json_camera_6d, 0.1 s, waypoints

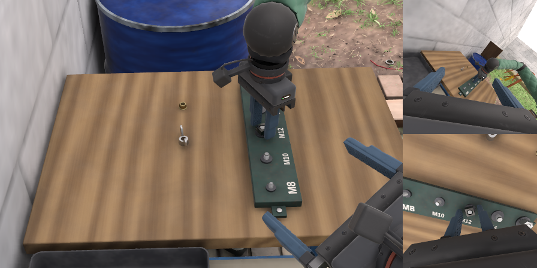R 115 -16 1034, 2 74 68, -50 -58 64, 34. L 122 56 588, -47 -40 78, 75 -65 11, 110. Camera 1575, -1 -74 -68
{"right": {"position": [0.115, -0.016, 1.034], "rotation": [-0.863, 0.352, -0.363, -0.505, -0.579, 0.640], "gripper": 0.034}, "left": {"position": [0.122, 0.056, 0.588], "rotation": [-0.468, -0.640, -0.610, 0.747, -0.655, 0.114], "gripper": 0.110}}

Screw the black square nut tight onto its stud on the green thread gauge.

{"right": {"position": [0.115, -0.016, 1.034], "rotation": [-0.872, 0.340, -0.351, -0.488, -0.585, 0.647], "gripper": 0.000}, "left": {"position": [0.122, 0.056, 0.588], "rotation": [-0.466, -0.640, -0.611, 0.748, -0.654, 0.114], "gripper": 0.110}}
